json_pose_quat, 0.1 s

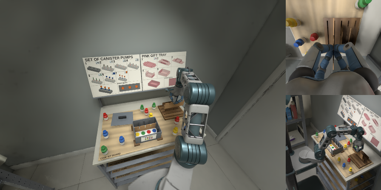R 561 -261 173, 1 -1 -100, 71 -70 1, 4, tips 0 -11 157, 12 0 157, 0 12 157, -11 0 157. Base. Camera 25 143 704, 78 -18 -60, -22 -97 0
{"arm": {"position": [0.561, -0.261, 0.173], "rotation": [0.007, 0.922, 0.388, 0.000], "gripper": 0.004, "thumb": [0.000, -0.011, 0.157], "index": [0.012, 0.000, 0.157], "middle": [0.000, 0.012, 0.157], "ring": [-0.011, 0.000, 0.157]}, "base": [0.000, 0.000, 0.000]}

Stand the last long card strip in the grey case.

{"arm": {"position": [0.538, -0.218, 0.189], "rotation": [0.009, 0.922, 0.388, -0.003], "gripper": 0.000, "thumb": [0.000, 0.004, 0.148], "index": [-0.011, 0.000, 0.143], "middle": [0.000, -0.010, 0.143], "ring": [0.010, 0.000, 0.143]}}
